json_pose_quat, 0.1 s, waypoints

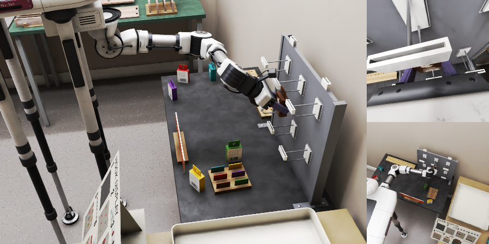R 772 -414 997, 78 -10 -62, -14 -99 -1, 56. Base. Camera 211 -1351 1769, 17 76 -62, 97 -26 -5
{"arm": {"position": [0.772, -0.414, 0.997], "rotation": [0.026, 0.897, -0.064, 0.436], "gripper": 0.056}, "base": [0.000, 0.000, 0.000]}

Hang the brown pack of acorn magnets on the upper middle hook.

{"arm": {"position": [0.780, -0.414, 0.997], "rotation": [0.030, 0.896, -0.070, 0.438], "gripper": 0.052}}
